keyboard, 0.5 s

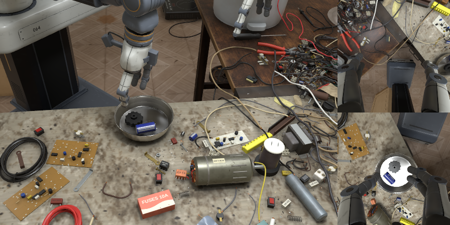R -69 505 604, -13 99 4, 35 1 94, 59, tips 0 -39 145, 12 37 146, -12 37 146. L 232 411 801, 0 100 0, -61 0 -79, 126, tips 0 75 145, 12 -74 147, -12 -74 147. Camera 617, 2 69 73, 100 -4 0

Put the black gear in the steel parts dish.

R> r51 z8 thumb 0 -2 0 index 0 2 0 middle 0 1 0
